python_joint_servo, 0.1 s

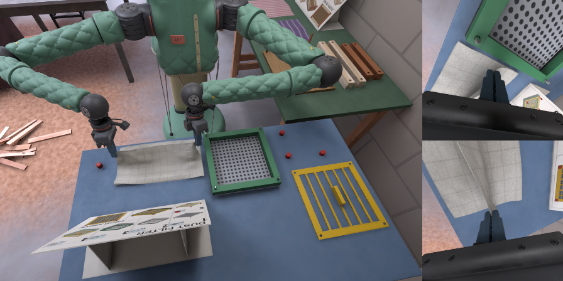R joints 86 73 -86 128 72 -80 -32, 660 -360 73, 34 0 -94, 94 -1 34, 2. L joints 91 30 -92 121 69 -89 -157, 663 -25 73, 35 0 -94, 88 35 33, 2. Torso joints 529. Base. Camera 1159 -60 833, -54 10 -83, 17 99 0
right.servo_j([1.509, 1.268, -1.509, 2.239, 1.257, -1.388, -0.567])
right.gripper.move(0.002)
left.servo_j([1.593, 0.519, -1.604, 2.118, 1.211, -1.549, -2.744])
left.gripper.move(0.002)
torso.move(0.529)
base.move(0.000, 0.000, 0.000)

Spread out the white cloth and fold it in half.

right.servo_j([1.481, 1.296, -1.517, 2.289, 1.190, -1.349, -0.530])
right.gripper.move(0.000)
left.servo_j([1.587, 0.518, -1.631, 2.164, 1.150, -1.551, -2.730])
left.gripper.move(0.000)
